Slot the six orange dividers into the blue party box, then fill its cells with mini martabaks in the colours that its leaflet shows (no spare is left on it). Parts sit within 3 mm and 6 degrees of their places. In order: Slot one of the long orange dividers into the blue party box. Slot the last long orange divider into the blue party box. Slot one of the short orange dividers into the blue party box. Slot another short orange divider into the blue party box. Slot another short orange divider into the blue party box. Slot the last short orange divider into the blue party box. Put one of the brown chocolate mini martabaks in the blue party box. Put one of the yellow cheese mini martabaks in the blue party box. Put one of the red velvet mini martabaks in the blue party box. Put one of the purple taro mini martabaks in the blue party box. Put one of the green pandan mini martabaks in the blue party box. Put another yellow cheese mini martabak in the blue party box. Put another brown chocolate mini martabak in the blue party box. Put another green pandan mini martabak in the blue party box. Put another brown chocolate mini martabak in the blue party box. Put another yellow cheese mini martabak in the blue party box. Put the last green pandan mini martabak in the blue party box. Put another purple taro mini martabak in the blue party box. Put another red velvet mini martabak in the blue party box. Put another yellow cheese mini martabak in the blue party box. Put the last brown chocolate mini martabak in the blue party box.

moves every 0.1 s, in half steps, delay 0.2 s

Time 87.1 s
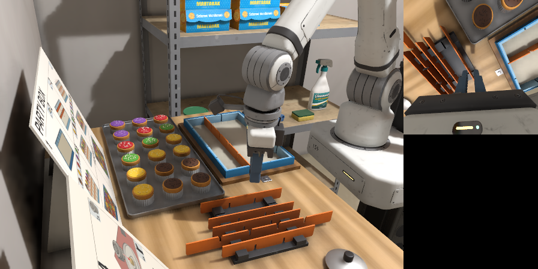C528 R535604392500600500500500600013e589489439

R512516423497468499500
R507514450500480500500
R504508476
hold
hold
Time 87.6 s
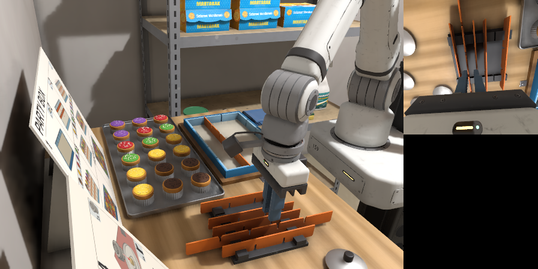C528 R538608371500600501470499595013e587495429

hold
hold
R498502501
R490516498
R482530495
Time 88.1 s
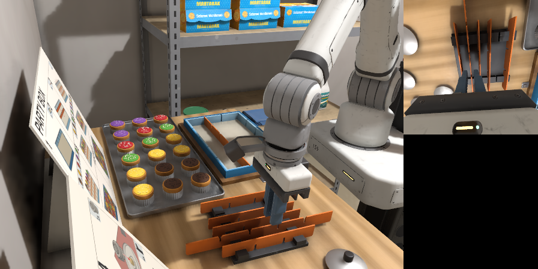C528 R538608371500600501470499595013e587495429

R482540495
R489540496498500501487
R496524497
R500508500
hold
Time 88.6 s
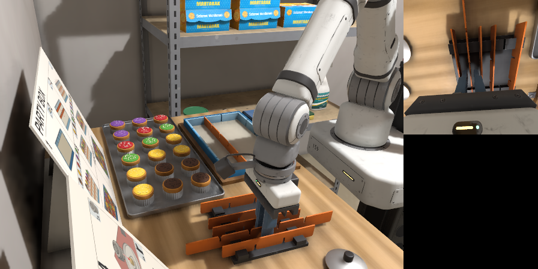C528 R535617370500600500470500595010e583499425

hold
hold
R500498500
R500482500
R501464502
R502454508
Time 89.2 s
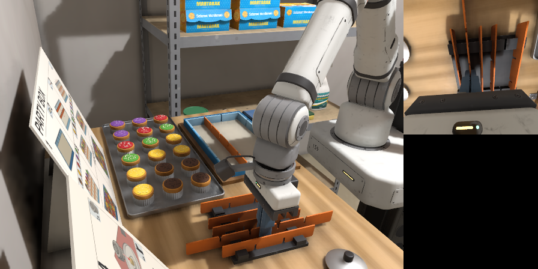C528 R535614370500600500470500595001e583499426

R501454520502502499500
R500464551502512499500
R499476582503526501500
R501484604505540502500
R501490613507548501500
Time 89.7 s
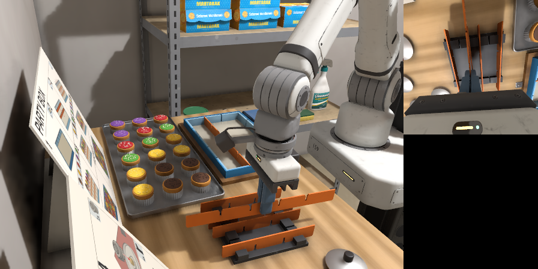C528 R535606380500600501479499598001e588492434

R501494613508552498500
R502496610508554498500
R503498603508556498500
R503498598510556497500
R502500597510554497500
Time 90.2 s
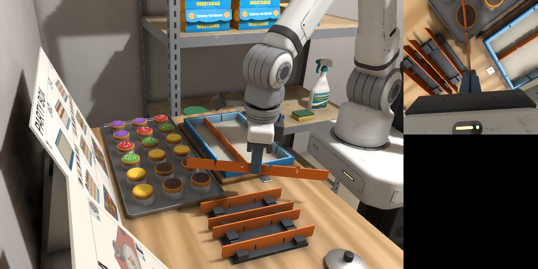C528 R535604409502600507526493596001e592486448

R502500597507554497500
R505502599507554497500
R504504600506554495500
R503506603506554495500
R502508607506554495500
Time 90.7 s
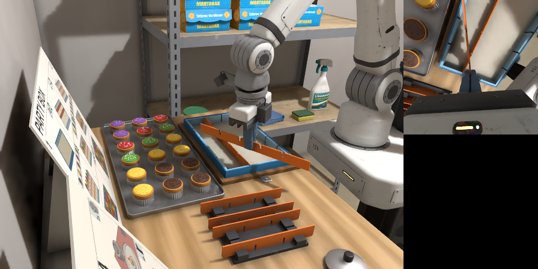C528 R536605438511599510572485568001e593483458

R503510605506548495500
R504512596504540494500
R504514573503528496500
R502514550504518498500
R500508524
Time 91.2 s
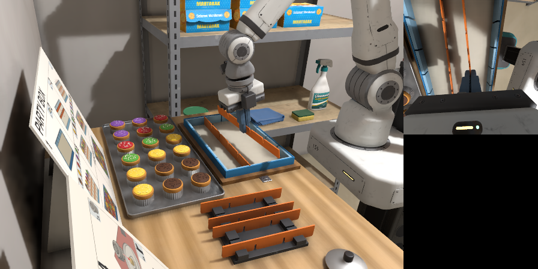C528 R537608462519598507591480537001e590483467

hold
R500500500500500500500
hold
hold
hold
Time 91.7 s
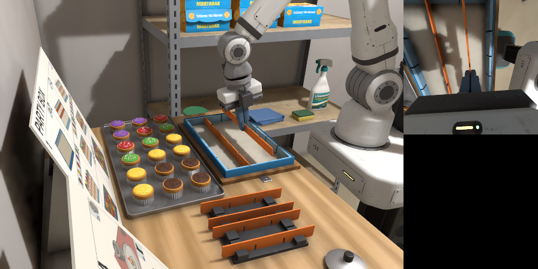C528 R537609464519598507592479535001e589484468

R500504500
R500508500
R500512500
R500512500
R500510500
R499508498498500501500
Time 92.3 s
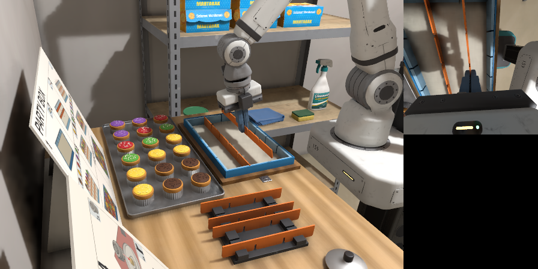C528 R537611464519598507592479535001e587484468

R499508498
R496506497
R494506496
R491506495
R489506496499500503500
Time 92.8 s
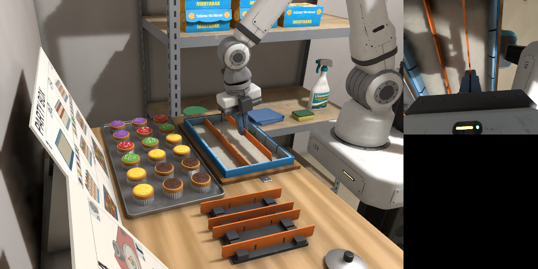C528 R536612464519598507592480535001e586485468

R492504497496500506500
R495504498495500513500
R497504499492500520500
R499506498492500520500
R500506500493500517500
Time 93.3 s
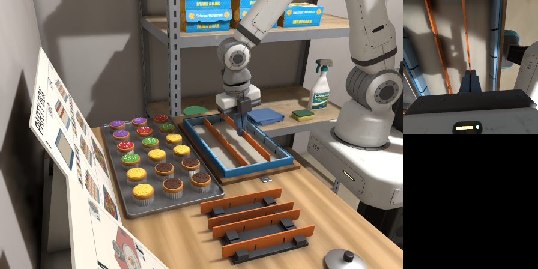C528 R535613463514599505592485535001e589484468

R503508501493500514500
R504508500496500511500
R505508502497500508500
R503510501
R501510502
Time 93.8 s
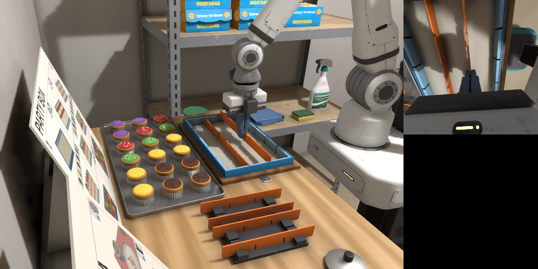C528 R536615464501600500593499535001e593482470

R500510500
R500510500
R500510500
R500508500
R500506500
